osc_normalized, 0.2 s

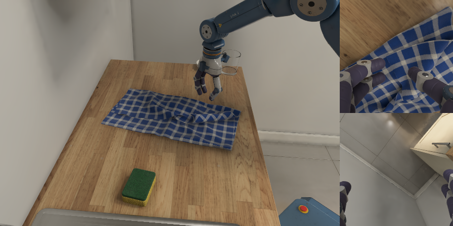R 690 -255 227, -4 7 -100, 5 100 7, 126, tips 0 -75 146, 12 74 147, -12 74 147. L 563 367 79, 1 0 -100, -100 10 -1, 32, tips 0 25 145, 12 -24 147, -12 -23 147. Camera -14 1048 646, 60 -53 -60, -65 -76 2

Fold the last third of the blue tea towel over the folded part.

[0.000, 0.000, 0.000, 0.000, 0.000, 0.000, -1.00, 0.000, 0.000, 0.000, 0.000, 0.000, 0.000, 0.000, 0.000, 0.000, -0.012, 0.013, -0.032, -0.003, 0.001, -0.090, 0.57, 0.000, -0.022, -0.003, 0.000, 0.016, -0.003, 0.000, 0.021, -0.003]
